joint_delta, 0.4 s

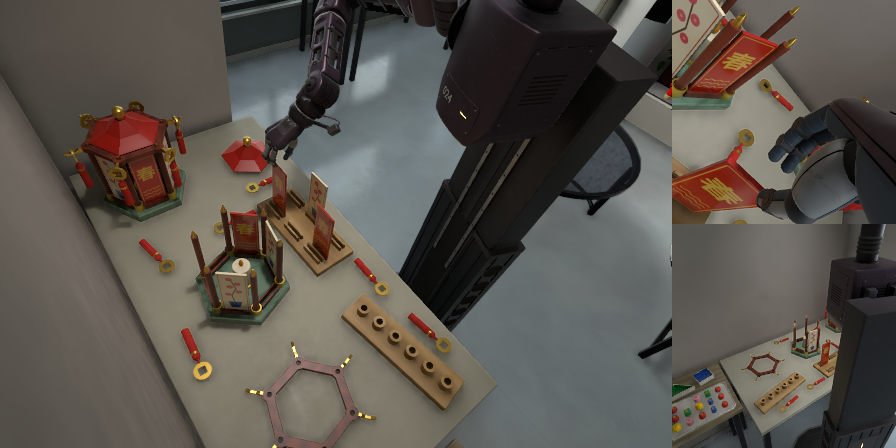R joints 61 66 -107 124 8 -52 70, 393 -216 220, 5 -16 -99, 94 34 0, 22, tips 12 22 105, 20 57 106, 5 56 106, -8 34 55, -18 33 50. Torso joints 883. Base. Camera 552 497 910, -27 -56 -78, -95 29 12

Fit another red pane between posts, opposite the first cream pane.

R489494501490488504507500t500500500i500500500m500500500l500500500 B500500500
